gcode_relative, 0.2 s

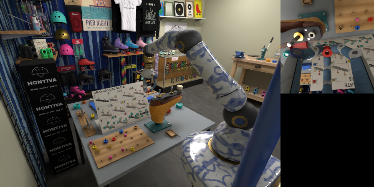R 593 52 1054, 0 1 -100, 59 81 1, 20, tips 0 -18 146, 16 9 146, -15 9 146. Base. Camera -149 567 1424, 78 -48 -40, -52 -85 0

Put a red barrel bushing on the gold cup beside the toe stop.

G91 G1 X-2.8 Y-46.8 Z30.6 A-0.3 B0.2 C-4.8 S4.9
